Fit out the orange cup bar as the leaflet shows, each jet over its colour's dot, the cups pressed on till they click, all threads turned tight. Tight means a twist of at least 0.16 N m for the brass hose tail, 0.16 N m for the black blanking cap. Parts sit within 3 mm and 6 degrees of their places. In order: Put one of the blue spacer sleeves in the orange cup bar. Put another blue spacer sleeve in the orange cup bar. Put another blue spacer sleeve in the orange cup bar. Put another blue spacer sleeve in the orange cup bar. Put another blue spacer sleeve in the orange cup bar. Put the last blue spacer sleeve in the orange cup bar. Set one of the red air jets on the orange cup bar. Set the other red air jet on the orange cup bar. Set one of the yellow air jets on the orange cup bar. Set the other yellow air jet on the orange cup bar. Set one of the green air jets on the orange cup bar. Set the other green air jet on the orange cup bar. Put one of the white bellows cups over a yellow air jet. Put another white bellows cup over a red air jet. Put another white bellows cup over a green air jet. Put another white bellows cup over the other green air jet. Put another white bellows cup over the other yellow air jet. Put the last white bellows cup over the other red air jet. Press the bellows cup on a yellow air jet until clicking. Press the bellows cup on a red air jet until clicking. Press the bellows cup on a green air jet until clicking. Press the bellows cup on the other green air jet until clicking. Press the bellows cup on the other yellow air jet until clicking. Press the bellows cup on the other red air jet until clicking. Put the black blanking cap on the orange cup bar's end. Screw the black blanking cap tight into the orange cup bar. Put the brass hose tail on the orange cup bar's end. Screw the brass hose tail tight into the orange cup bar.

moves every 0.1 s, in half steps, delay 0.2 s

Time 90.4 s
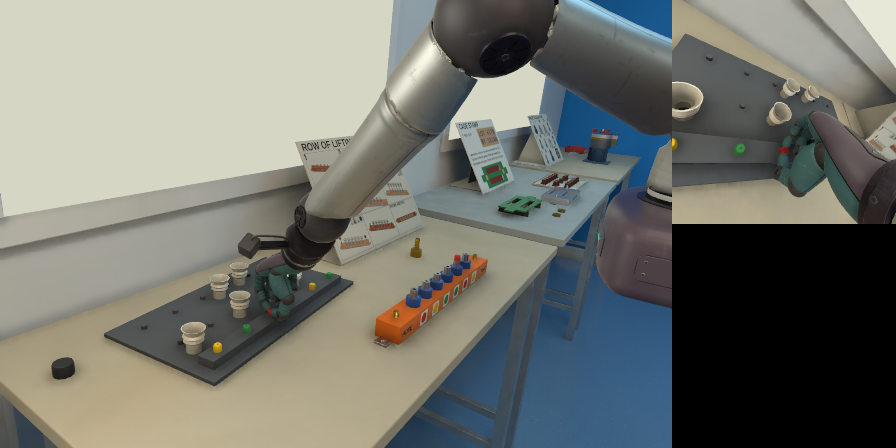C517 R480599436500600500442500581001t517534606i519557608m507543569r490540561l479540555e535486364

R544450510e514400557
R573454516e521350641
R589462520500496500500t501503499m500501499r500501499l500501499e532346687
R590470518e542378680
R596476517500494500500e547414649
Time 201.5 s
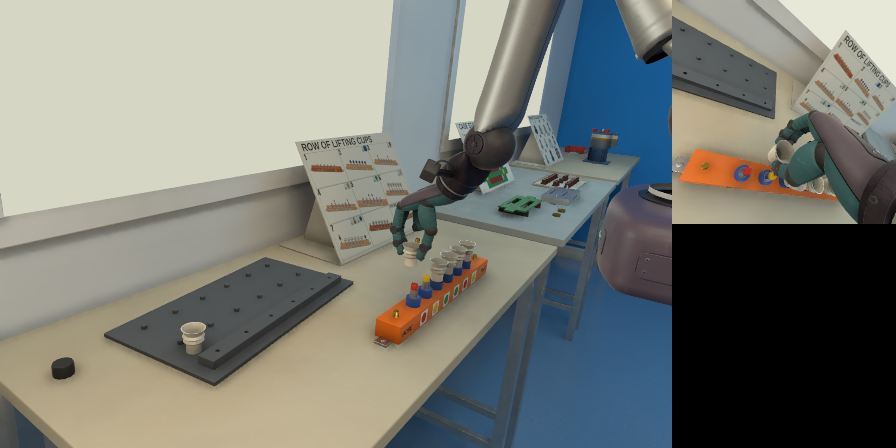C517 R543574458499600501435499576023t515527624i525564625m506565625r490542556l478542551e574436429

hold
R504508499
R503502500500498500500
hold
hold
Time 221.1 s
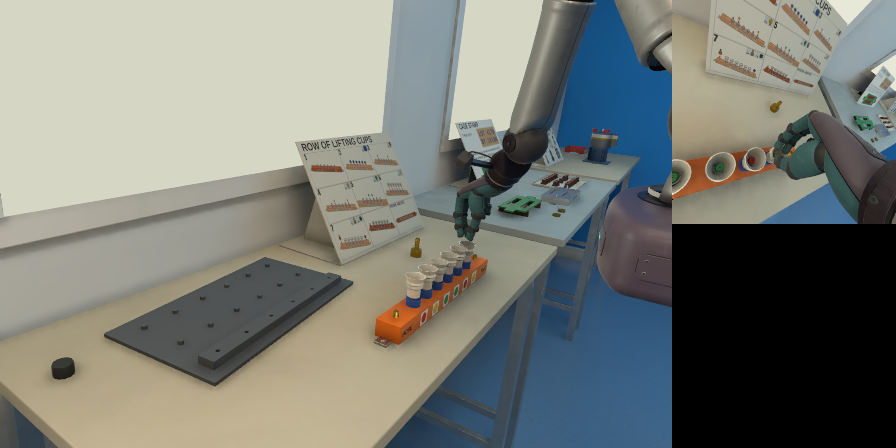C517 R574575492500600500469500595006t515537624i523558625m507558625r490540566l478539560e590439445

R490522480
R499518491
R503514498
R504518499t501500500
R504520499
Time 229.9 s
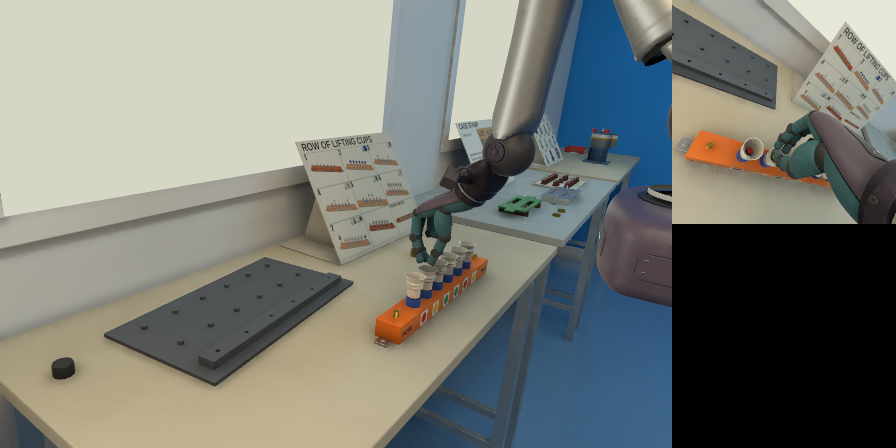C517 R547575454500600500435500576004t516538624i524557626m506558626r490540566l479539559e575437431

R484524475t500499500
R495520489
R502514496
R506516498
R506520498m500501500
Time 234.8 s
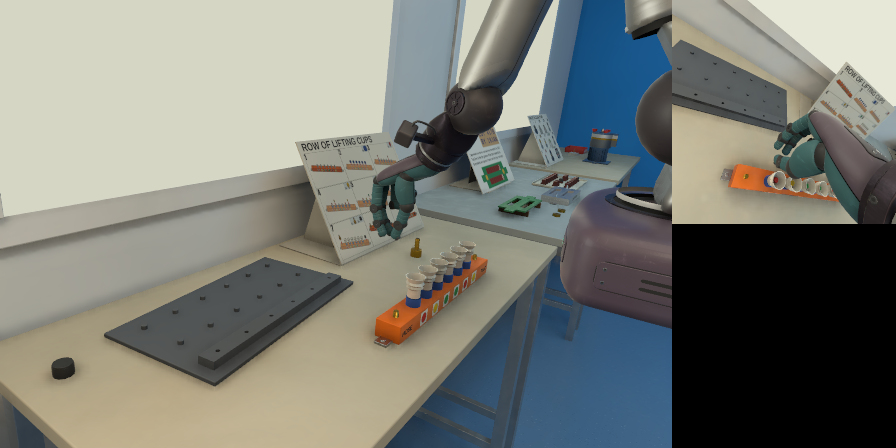C517 R527559439500600500435500576005t515537625i524557625m506557625r491540566l479539559e571424402

R485504493500498500500t500495500i500505500m500506500
R464510484500496500500t500486500i500514500m500514500
R430518472500494500500
R406524462500492500500
R385530455500490500500
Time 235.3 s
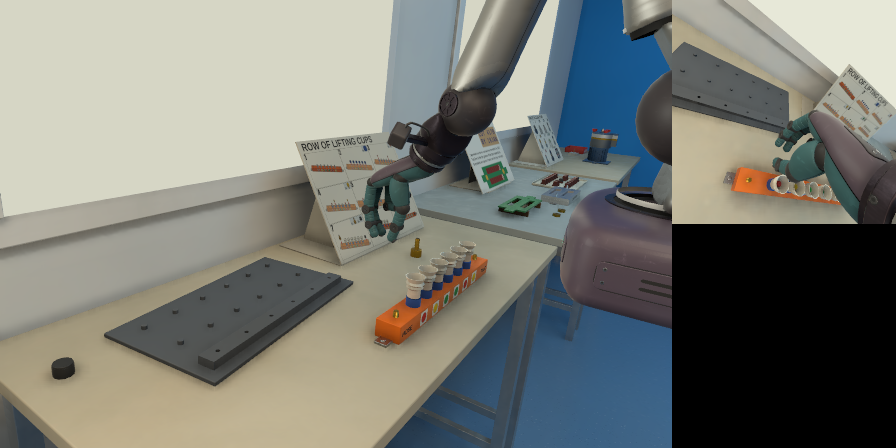C517 R524560438500600500434500575022t515529625i524566626m506566625r491540566l479539559e569425402

R376532449500488500500
R373534449500488500500
R372532447501488502500
R372532447501488502500
R372532447500488503500
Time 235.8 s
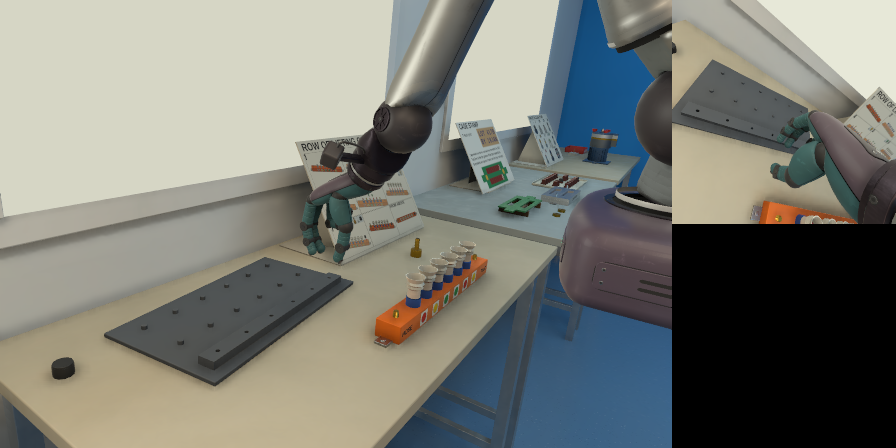C517 R499567428501600500429501570033t515523625i524571625m506570626r491540566l479539559e552433394

R372534450498488501500
R372534450500488500500
R372532450500488500500
R370530447501486502500
R370530447500486503500
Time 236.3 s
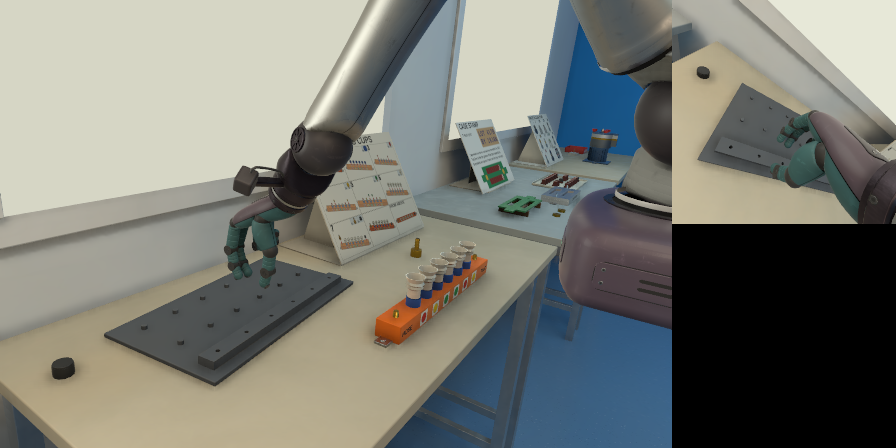C517 R472574418501600500423501564033t515523625i524571625m506571626r491540566l479539559e536447377

R371530448500488503500
R372532450501488502500
R373532449501488502500
R372532447501488502500
R373532449500488503500e470634497
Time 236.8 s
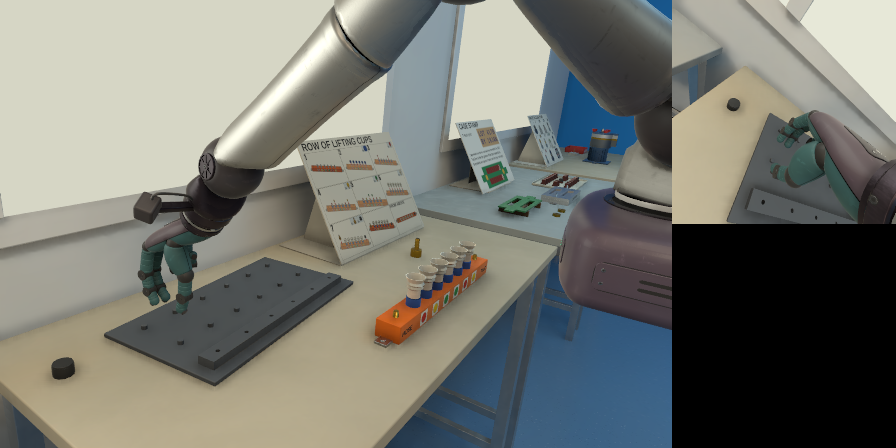C517 R444581407501600500417501556033t515523625i524571625m506571626r491540566l479539559e526473354

R379534452500488503500e471630518
R391534456500490503500
R419534467
R450530479500496500500
R477518492
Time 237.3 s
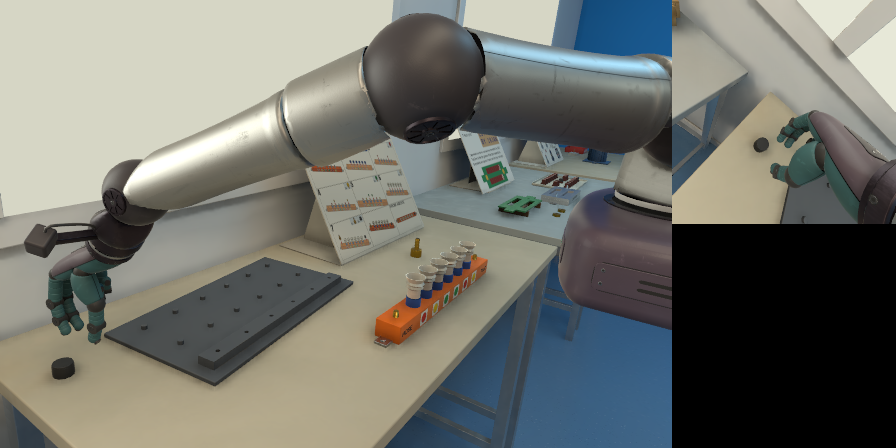C517 R418588396500600500413500549033t515523625i524571625m506571626r491540566l479539559e520500353

hold
R500500503500500503500
R504498502
R504498502
hold
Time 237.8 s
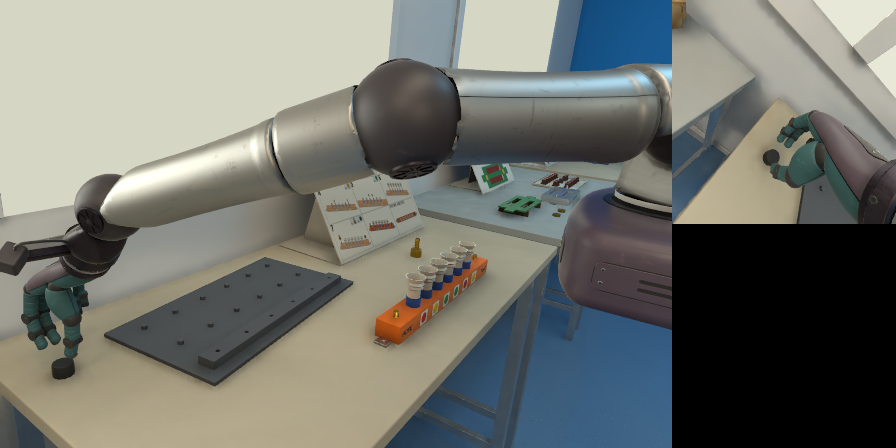C517 R413592394500600500412500548033t515523625i524571625m506571626r491540566l479539559e518508358

hold
hold
hold
R503496500
R504494502
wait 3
R503510500
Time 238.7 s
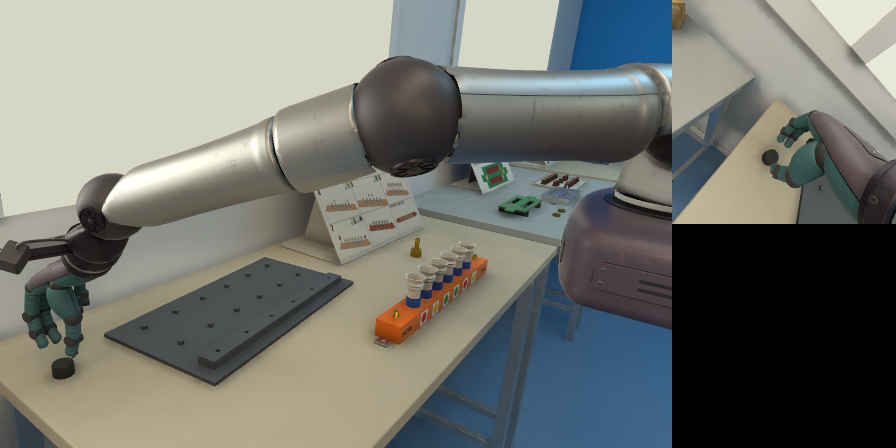C517 R413592394500600500412500548033t515523625i524571625m506571626r491540566l479539559e518508358

R504524502
R502536503
R504540502
R504530502
R503518500t500507500i500494500m500495500
R503506500
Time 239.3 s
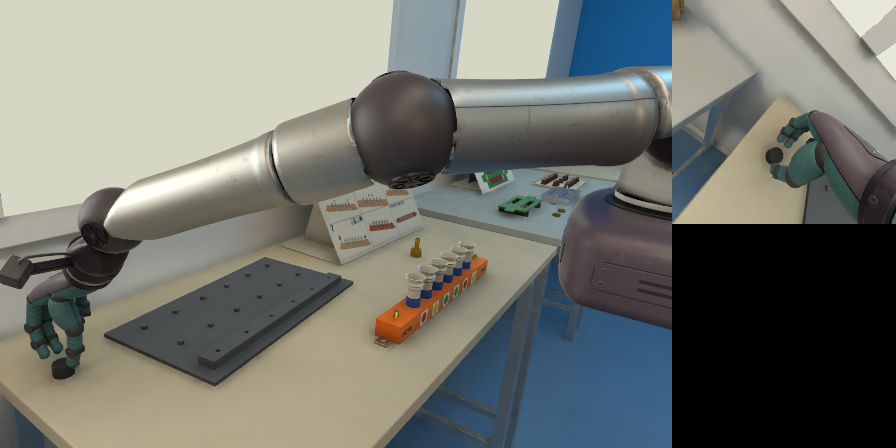C517 R413597395500600500412500548033t515523625i524571625m506571626r491540566l479539559e518511359

R503500500500498500500t500506500i500494500m500495500
Rt500505500i500494500m500494500
Rt500501500i499499500m500499500
Rt501508498i499497499m500497499r500501499
Rt501515495i499495498m500495497r500500497l500500497
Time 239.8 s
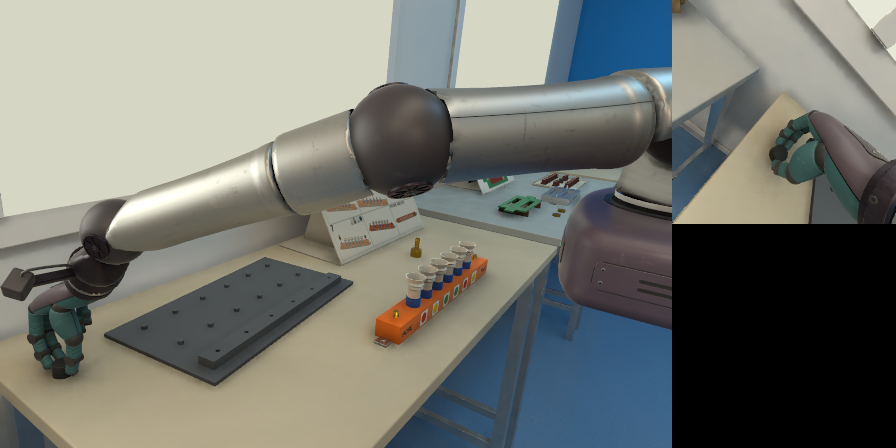C517 R413599395500600500412500548022t515528625i524565626m506565626r491540566l479539559e518513360

Rt502519493i499492497m500492496l501500497
Rt501517494r500500497
R503488500i498490497m500490496r500500497l501501498
R503472500l500500498
R503446500r500500497l500500498
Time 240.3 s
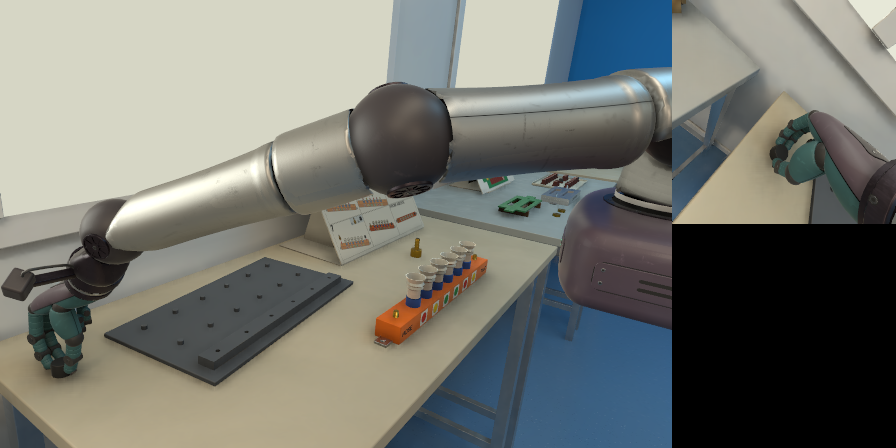C517 R413599395500600500412500547019t515531624i524564625m506565625r491540563l479539557e518513360

R503416500t501517495i499491498r499500497l500500498
R504396499t501514496i499493498m500492497l500501498
R506386501t501512497i499494499m500493498r500501498l500501498e507432480
R504400502r500501498l500501498
R504420502
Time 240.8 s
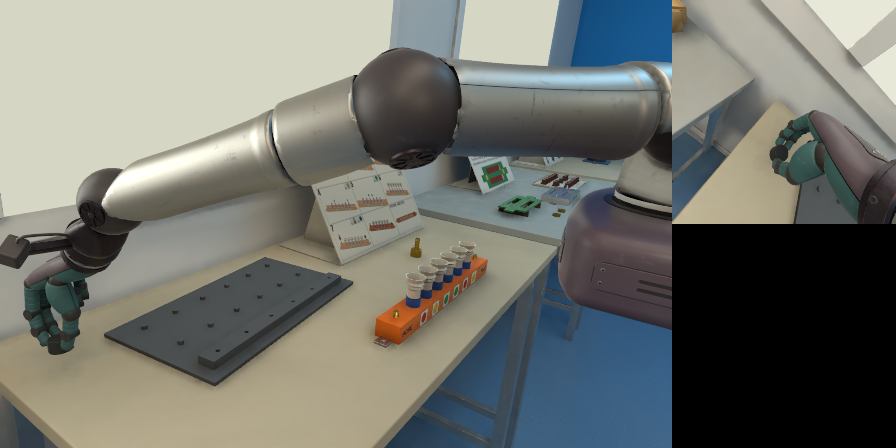C517 R413588395500600500412500547019t515530624i524564625m506565625r490540559l479540553e518504358

R503450500i499494498r500501499
R504472502
R503488500
Rr499502499l500501499
hold
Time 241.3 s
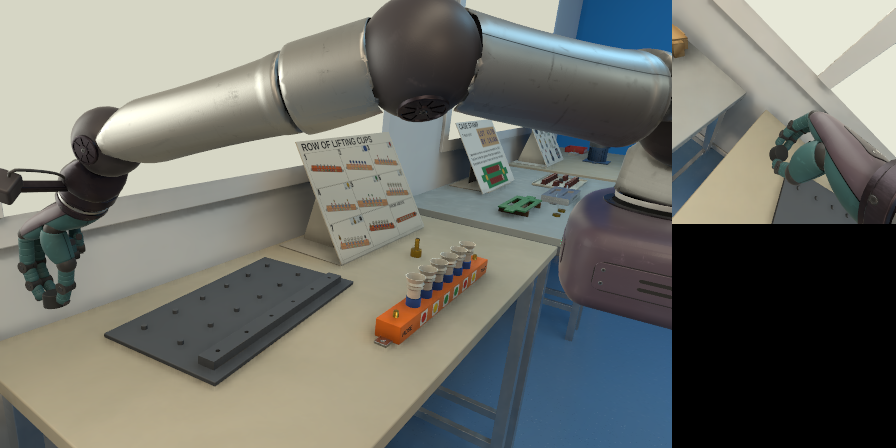C517 R413573395500600500412500547020t515530624i524564625m507565625r490541557l478541552e519495356

hold
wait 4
R520500510500504500500
R538500522500510500500
R565498542500518500500
R587498555500526500500
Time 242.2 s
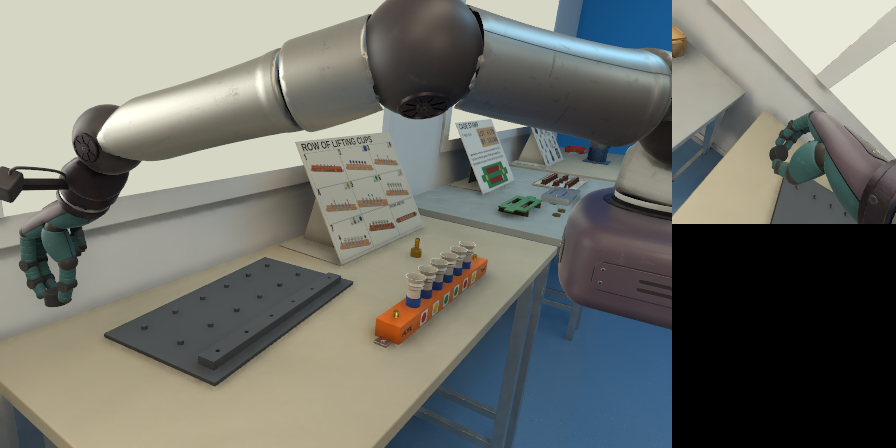C517 R415573396500600500412500548020t515530624i524564625m507565625r490543556l478542551e519495355

R604498568500530500500
R615498572500532500500e526460464
R620498576500534500500m499493497e525462470
R621500578500534500500t501515496i499493498m499492497e521470475
R621500578500534500500t502516496
